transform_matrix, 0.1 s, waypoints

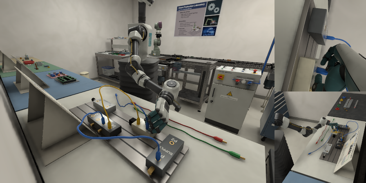R 289 -762 52, -66 -49 -57, 56 -83 6, 13, tips 17 27 106, 17 66 108, 6 43 73, -10 40 64, -21 39 58. Base. Camera 409 -1165 385, -34 86 -38, 93 37 0
matrix: 0.497 0.558 -0.664 0.289 0.277 -0.827 -0.488 -0.762 -0.822 0.059 -0.566 0.052; gripper: 0.013; thumb: 0.017 0.027 0.106; index: 0.017 0.066 0.108; middle: 0.006 0.043 0.073; ring: -0.010 0.040 0.064; little: -0.021 0.039 0.058
base: 0.000 0.000 0.000

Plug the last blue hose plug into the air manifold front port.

matrix: 0.505 0.557 -0.660 0.301 0.269 -0.828 -0.492 -0.754 -0.820 0.071 -0.568 0.067; gripper: 0.012; index: 0.017 0.067 0.108; middle: 0.006 0.043 0.075; ring: -0.010 0.040 0.066; little: -0.021 0.039 0.059
base: 0.000 0.000 0.001
